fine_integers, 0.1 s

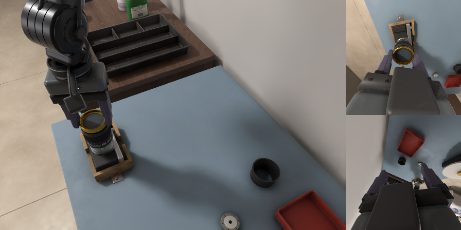R 530 -171 218, 7 53 -85, -78 -50 -37, 94. L 215 268 144, 0 0 -100, 94 -35 0, 55. Base. Camera 212 -117 552, 28 59 -76, 89 -45 -1
52971,-17140,21751,-23293,11584,2452,9400,21541,26785,14428,25841,17837,8,5490,0,0,0

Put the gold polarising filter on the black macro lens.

52954,-17165,21750,-23294,11585,2453,9400,21604,26911,14228,25763,17949,8,6590,-2,7,-1
